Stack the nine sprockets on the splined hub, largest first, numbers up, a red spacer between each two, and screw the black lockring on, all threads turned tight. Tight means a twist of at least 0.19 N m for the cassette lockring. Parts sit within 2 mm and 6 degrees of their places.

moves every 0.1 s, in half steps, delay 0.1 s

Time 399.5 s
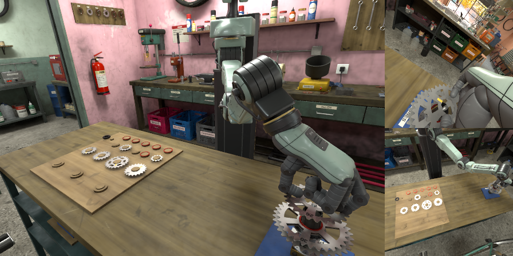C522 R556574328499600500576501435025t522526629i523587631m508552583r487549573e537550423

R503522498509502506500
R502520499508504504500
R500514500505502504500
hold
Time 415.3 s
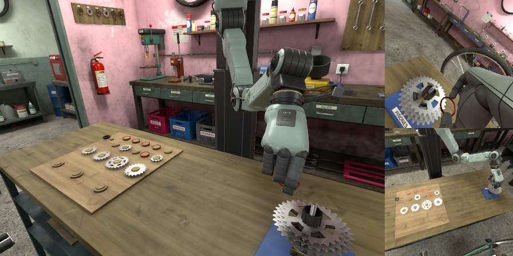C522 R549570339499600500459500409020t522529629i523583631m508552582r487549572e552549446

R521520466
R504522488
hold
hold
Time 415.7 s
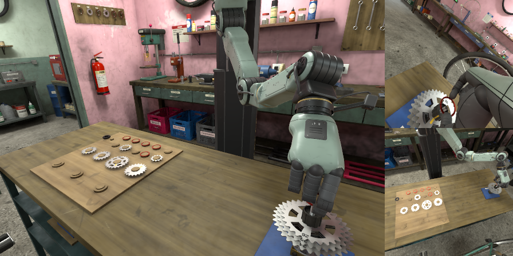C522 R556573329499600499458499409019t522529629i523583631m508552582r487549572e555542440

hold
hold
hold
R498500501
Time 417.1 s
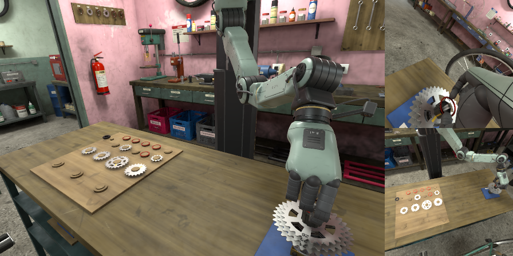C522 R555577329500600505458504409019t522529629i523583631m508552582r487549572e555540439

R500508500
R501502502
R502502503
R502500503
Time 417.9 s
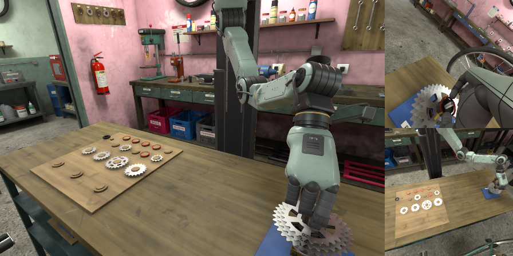C522 R556579330501600505458505409019t522530628i523583631m508552582r487549572e555541440

R500504500493500505500
R499504498
R499502498500500500500
hold
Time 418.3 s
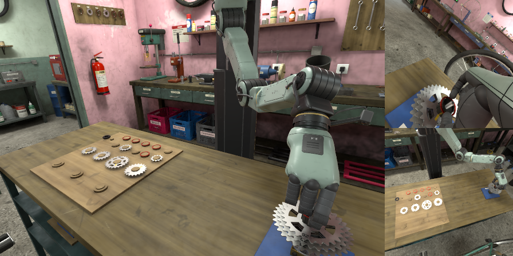C522 R555580329498600499458498409019t522530628i523583631m508552582r487549572e556544442

hold
R500504500
R500508500
R500514500
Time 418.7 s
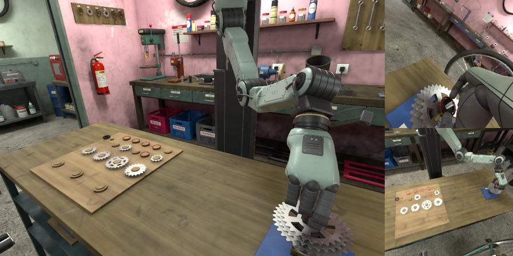C522 R555581329498600499458499409019t522530628i523583631m508552582r487549572e555544442

R500518500
R500516500
R500512500
Rt500501500
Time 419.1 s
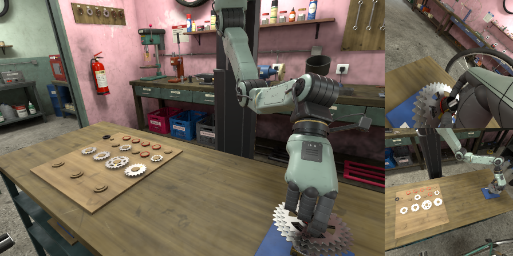C522 R555584329498600500458499409019t522530628i523583631m508552582r487549572e555545443

hold
hold
hold
hold
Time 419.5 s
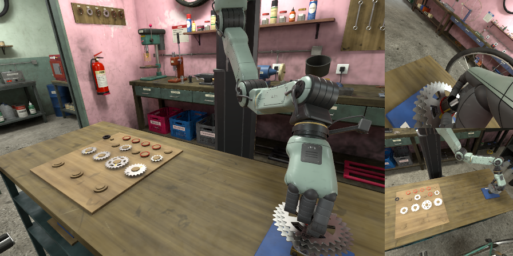C522 R555585329498600500458499409020t522529629i523583631m508552582r487549572e555545443

hold
R501500502
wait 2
Ri500498499
Rt501500500i500499500
Rt500499500i500501500
hold
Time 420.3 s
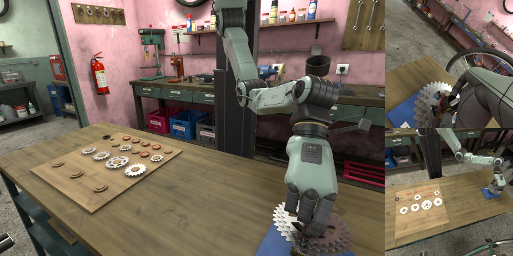C522 R556585329498600500458499409020t522529629i523583631m508552582r487549572e555545443

Rt500498500i500501500
Rt500498500i500502500
Rt500498500i500503500m500500502r500499502
Rm500500503r500499503
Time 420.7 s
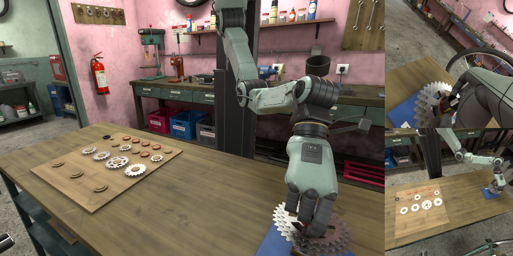C522 R556585329498600500458499409022t522527629i523584631m508552582r487549572e555545443

hold
Ri499500500m500500504r500500503
R500494500m500500504r500500504
R500486500m500500504r500500504
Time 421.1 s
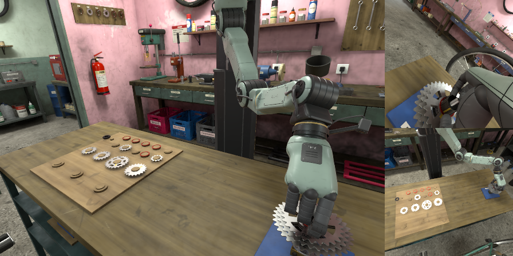C522 R556585330498600500458499409025t522526629i522587631m508552586r487548576e555545443

R500472500
R500456500
R500444500r500500501
R500440500
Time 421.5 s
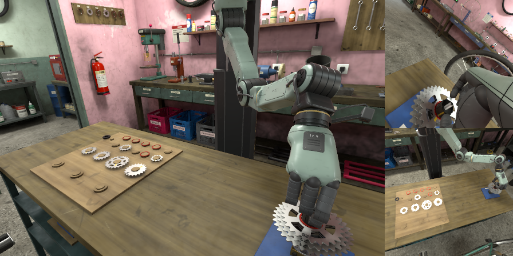C522 R556579329498600499458498409025t522526629i522586631m508552589r487548579e556544442

R500448500
R500466500
R500480500
hold
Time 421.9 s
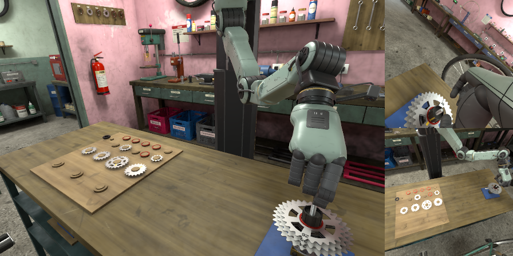C522 R556567329498600499458498409025t522526629i522586631m508552589r487548580e556541439

hold
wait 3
Rt501498504i500504506m500500505
Rt501488514i501516516m499502524
Rt500474519i505529518m498526549
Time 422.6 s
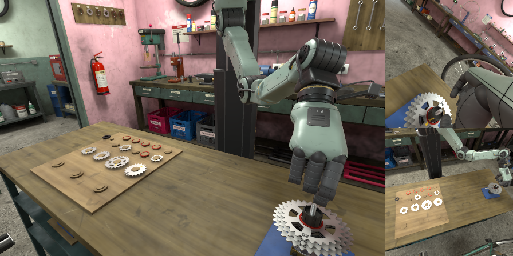C522 R556567329498600500458499409025t522526629i522587631m508552589r487548580e556540439

Rt500469514i507531510m500564552
Rt499476504i506516502m501561532
Rt497488499i504506499m502545509
Rt497494498i502502499m501519500
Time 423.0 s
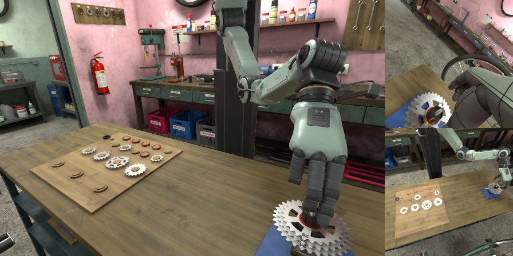C522 R556567329498600500458499409094t522496649i528622650m506595648r487548580e556540439

Rt498497499
Ri501506498
Rm500501500
Rt500502501i501503499
R493494505t500509502i501499500m500496500
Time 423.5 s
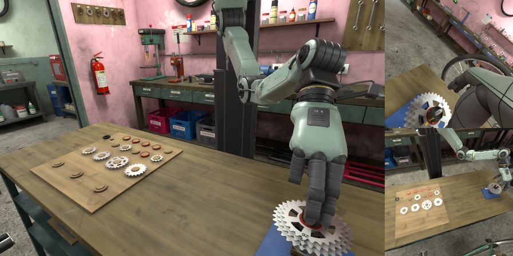C522 R556567329498600499458499409115t519487647i530621651m508625650r487548580e556540439

R484488511t500512501i500495499m500493500
R460490530500506500500t500513501i500494499m500490500
R433500551500514500500t500510500i500494499m500489500
R414512566500520500500t500503500i500494499m500489500
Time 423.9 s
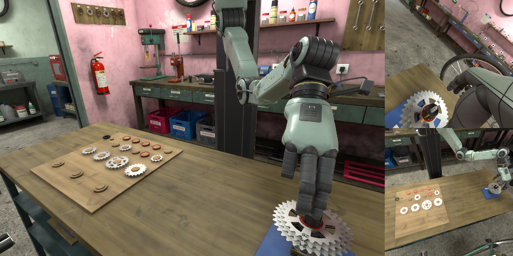C522 R551565333498600499457498410098t520499649i530614651m508618650r487548580e554543441

R406516572500524500500t500503500i500497500m500495500
R406520575502526499500i500497500m500496500
R406522575502528499500t500501500i500501500m500499500
R403522574503528501500t500504500i500498500m500497500r500500498
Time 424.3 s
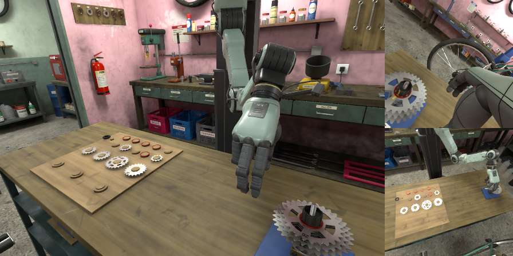C522 R534568346498600499444498417086t520504649i530609650m508609650r487548580e547554451

R403522574501526502500t500501500m500499500r499500500
R403522574501526502500t500501500i500499500m500498500r499500500
R404522576503528501500t500505500i500498500m500497500r500500499
R405520573503528501500t500499500i500501500m501500500r501500501
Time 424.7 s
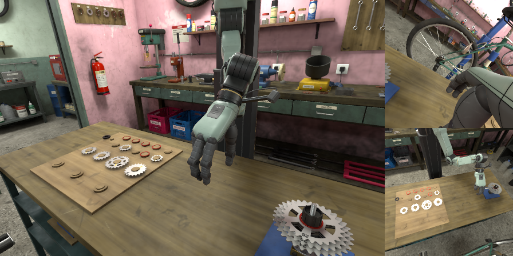C522 R510573365498600499427498432082t520506649i530607650m508607650r486548579e540562462

R403520574501528502500t500503500i500498500m500499500r501500500
R404522576501528502500t500497500i501500500m500502500r500500501
R406522575500526500500
R405520573500526500500
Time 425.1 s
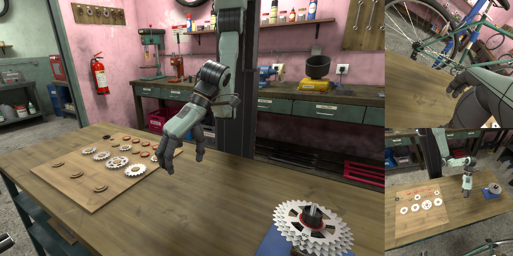C522 R489578381498600500414498449079t520508649i531606650m508605650r487548579e533566471

R405522573501528502500
R405520573501528502500i499500500
R406520575503526501500
R405520573501526502500
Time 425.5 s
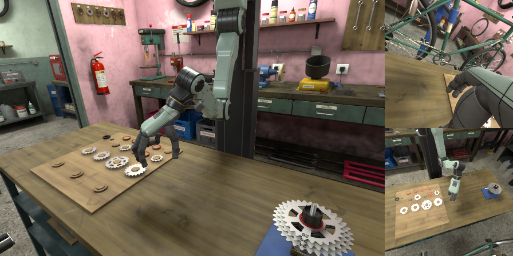C522 R468582398499600500405499468082t520506649i531607650m508607650r486548580e528569479

R405522573501528502500
R406522575501528502500
R407520574501526502500
R406520572501526502500
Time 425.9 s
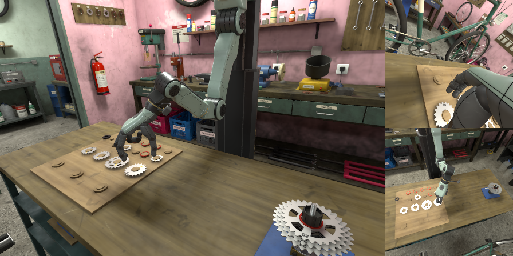C522 R447587414499600501401499488082t520506649i530607650m508607650r486548580e521570484

R405520573501526502500
R410526570499526503500
R416532565499524503500
R440534546501516502500
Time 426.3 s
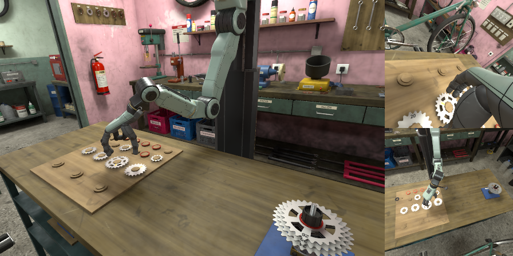C522 R426592431499600501400499508082t520506649i530607650m508607650r486548580e514569487

R470536520501508502500
R492528506
hold
hold
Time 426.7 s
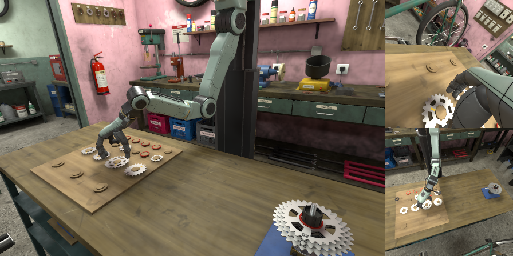C522 R418599437499600501401499516082t520506649i530607650m508607650r486548580e511568489

R499500498
R499506498500502500500
R499510498
R502514499
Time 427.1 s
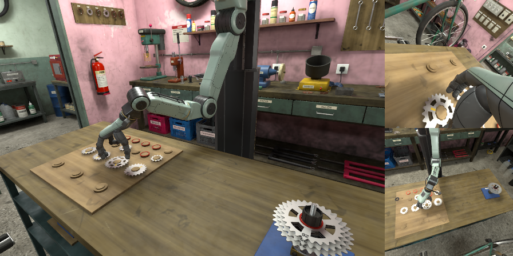C522 R417600437499600501401498517082t520506649i530607650m508607650r486548580e512568489

R502518499
R500518500
R500512500
hold
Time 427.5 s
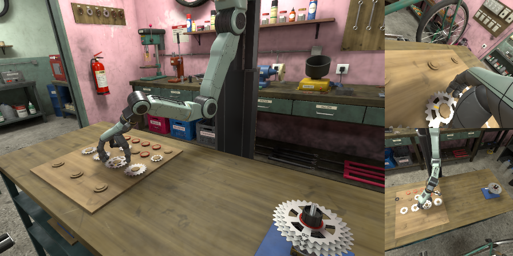C522 R418603437499600501401498517082t520506649i530607650m508607650r486548580e512569490

R500502500t500501500m500498500
Rt500505500i500498500m500496500r500500498
Rr500500496
Rt500505500
Rt500507500i500497500m500496500r500500496
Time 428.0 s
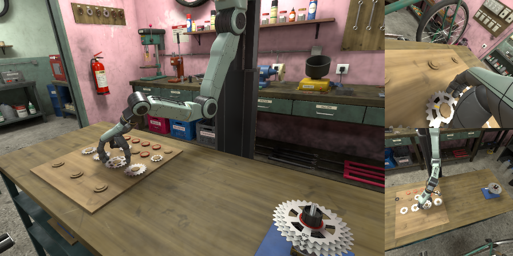C522 R418604437498600501401498517080t520507649i530606650m508605650r486548578e512569490

Rt500507500i500497500r500500497
Rt500508500i500497500m500495499r500501497
Rt500508500i500497500r500501497
Rt501507500m500494499r500501497
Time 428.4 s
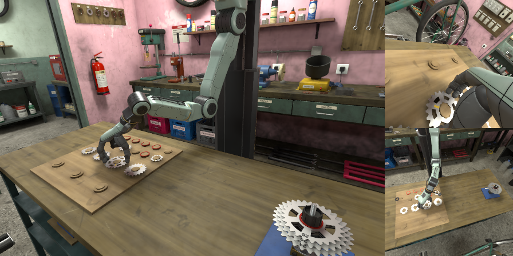C522 R417604437498600501401498517074t519511649i530603650m508605650r486549573e512569490

Rt501506500i500497500r500501497
Rt501507500
R500498500r500501498
R500488500r500501498
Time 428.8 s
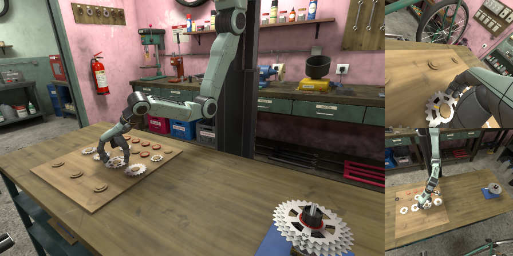C522 R417604437499600501401498517070t519513649i530601650m508604650r486550569e512569490

R502470499
R509454492498494501500r500501499
R533450475498482501500
R560456456500470500500
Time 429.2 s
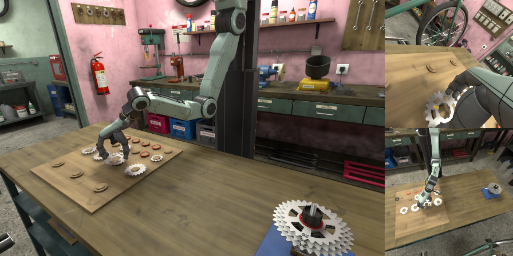C522 R418598436498600500401498515070t520513649i530601650m508604650r486551568e512569489

R577466439502460499500
R586474431502456499500
R590480430500456500500
R590480430499456498500
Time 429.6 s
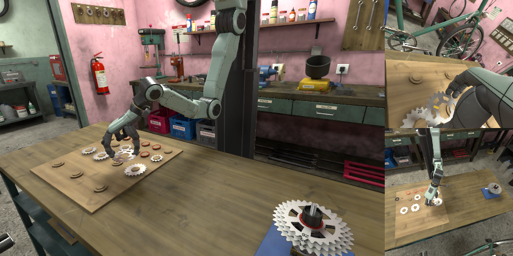C522 R431591426498600501400498492070t520513649i530601650m508604650r486552567e518570488

R590480430501456497500
R592478429501454497500
R591480428499456498500
R589480429499456498500
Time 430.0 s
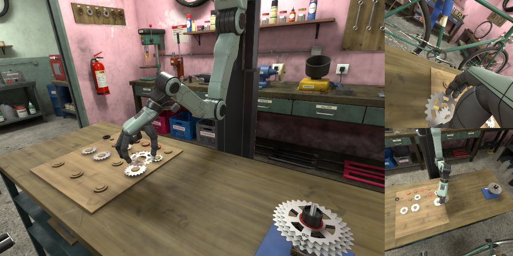C522 R454585409498600501411498455070t520513649i530601650m508604650r486552567e524571487

R590478430499454498500
R592478429499454498500
R591480428499456498500
R591480428499456498500
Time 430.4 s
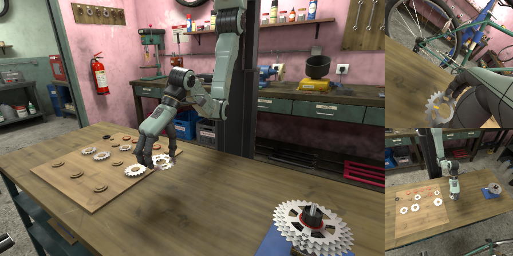C522 R474581393498600500431498427070t520513649i530601650m508604650r486552567e527571482

R591480428501456497500
R591478428501454497500
R590478430499454498500
R590478430499456498500
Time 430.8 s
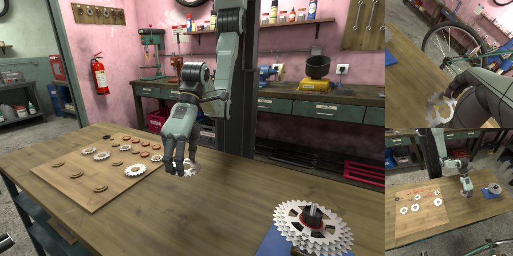C522 R492577379498600500456499410070t520513649i530601650m508604650r486552567e529567473

R591478428499456498500
R591478428499456498500
R591480428499456498500
R591478428499456498500
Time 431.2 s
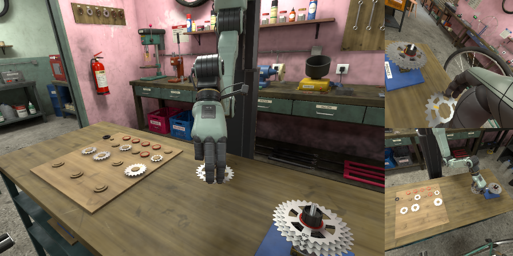C522 R515572362498600500493499400070t520513649i530601650m508604650r486552567e531561462

R589478429499456498500
R591478428499454498500
R592480429499456498500
R589480429499458498500
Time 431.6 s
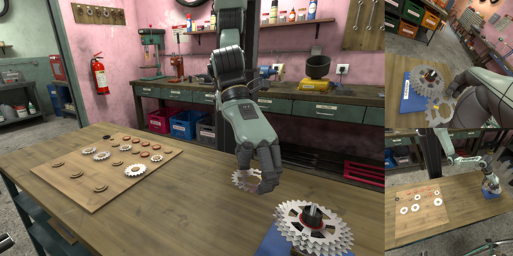C522 R535567346498600500527500404070t520513649i530601650m508604650r486552567e535550449

R584486432499460498500
R576494441499464498500
R549510462499478498500
R524520481497492499500
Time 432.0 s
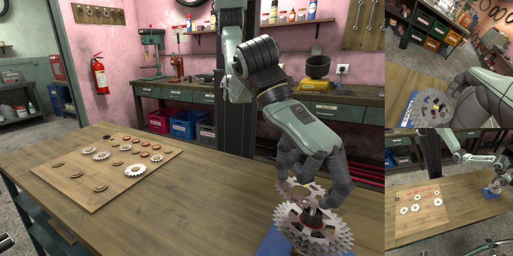C522 R554565332499600500555501417070t520513649i530601650m508604650r486552567e540535435

R505516494
hold
R498500501499500498500
R500500500
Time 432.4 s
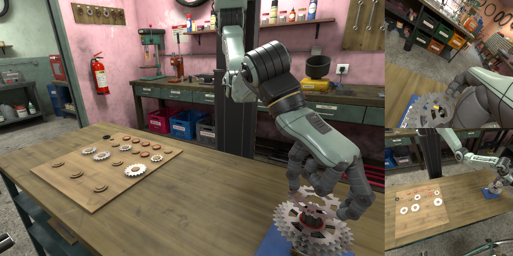C522 R557568329499600499558500419070t520513649i530601650m508604650r486552567e541534434

hold
R501504497503500501500
R501510497506502501500
R502518496508502502500
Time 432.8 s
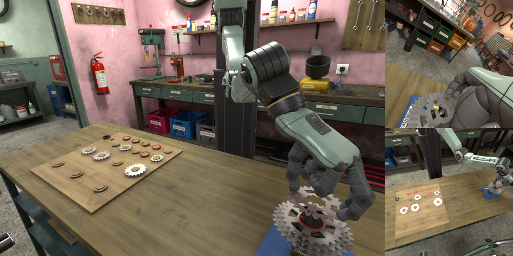C522 R557568329499600500558500419070t520513649i530601650m508604650r486552567e541533433

R502524496511502502500
R502520496511502502500
R501512497
R498506501
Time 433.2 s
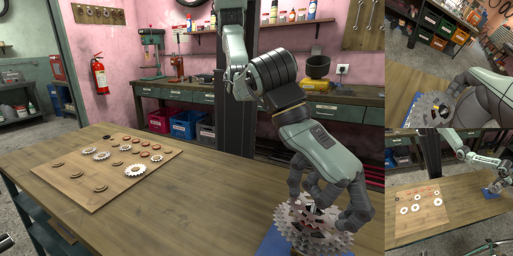C522 R557572328498600507557507418070t520513649i530601650m508604650r486552567e541528430

R498502501500500500500
R497500502
R496502505
R496502505496500498500
